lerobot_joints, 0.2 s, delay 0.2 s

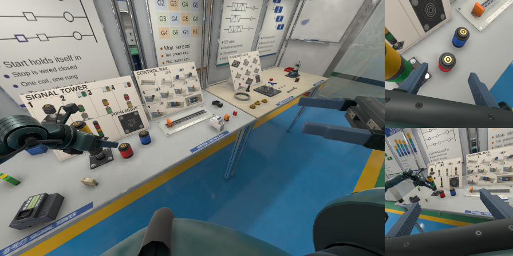R joints -44 47 80 140 -45 60 -32, 285 -294 343, 65 74 -15, 75 -66 -4, 110. L joints 50 65 -48 118 -112 64 16, 503 237 141, 54 -33 -77, -52 -86 0, 76. Torso joints 352. Base. Camera 113 -17 489, 75 -15 -64, -19 -98 0
{"right_j1.pos": -43.7, "right_j2.pos": 47.4, "right_j3.pos": 80.0, "right_j4.pos": 140.1, "right_j5.pos": -44.7, "right_j6.pos": 59.6, "right_j7.pos": -31.7, "right_grip.pos": 100, "left_j1.pos": 50.4, "left_j2.pos": 64.8, "left_j3.pos": -47.9, "left_j4.pos": 117.9, "left_j5.pos": -112.0, "left_j6.pos": 63.7, "left_j7.pos": 16.1, "left_grip.pos": 69, "t1.pos": 351.6, "forward.pos": 0.0, "left.pos": 0.0, "turn_left.pos": 0.0}

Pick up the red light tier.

{"right_j1.pos": -43.7, "right_j2.pos": 47.4, "right_j3.pos": 80.0, "right_j4.pos": 140.2, "right_j5.pos": -44.6, "right_j6.pos": 59.7, "right_j7.pos": -31.7, "right_grip.pos": 100, "left_j1.pos": 49.3, "left_j2.pos": 57.0, "left_j3.pos": -51.4, "left_j4.pos": 115.7, "left_j5.pos": -125.3, "left_j6.pos": 65.7, "left_j7.pos": 27.6, "left_grip.pos": 69, "t1.pos": 351.7, "forward.pos": -0.1, "left.pos": 0.0, "turn_left.pos": 0.0}
